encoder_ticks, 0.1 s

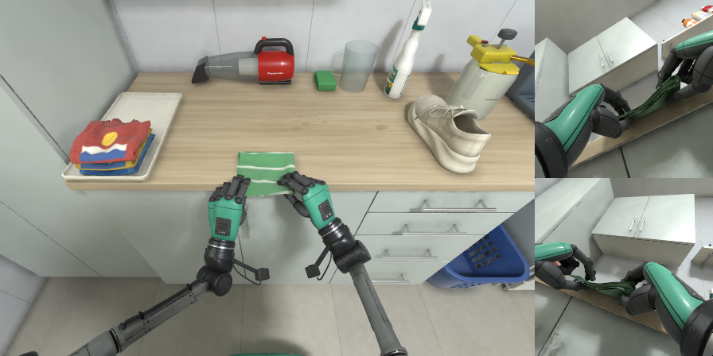R joints -1 -2 -4 78 137 -51 -129, 499 -39 888, 72 66 -23, 25 7 97, 0, tips 16 41 122, 22 57 124, 6 56 123, -10 40 63, -21 39 56. L joints 13 23 -56 78 56 63 -34, 497 56 891, 97 -22 -12, -12 2 -99, 8, tips 15 -36 123, 23 -60 125, 7 -59 125, -10 -40 65, -22 -39 59. Torso joints 319. Base. Head 0 46. Camera 104 0 1372, 66 0 -76, 0 -100 0
2041,2030,2001,2936,3611,1470,575,0,16,41,122,22,57,124,6,56,123,-10,40,63,-21,39,56,2198,2314,1415,2933,2687,2768,1663,8,15,-36,123,23,-60,125,7,-59,125,-10,-40,65,-22,-39,59,319,0,0,2048,2049,2570

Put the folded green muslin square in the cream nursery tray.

2042,2029,2002,2932,3611,1468,574,0,18,58,115,22,48,121,5,48,120,-10,40,60,-20,40,55,2199,2312,1414,2929,2686,2769,1664,3,15,-38,124,24,-56,125,6,-56,125,-10,-40,66,-21,-39,59,319,0,0,2048,2049,2570
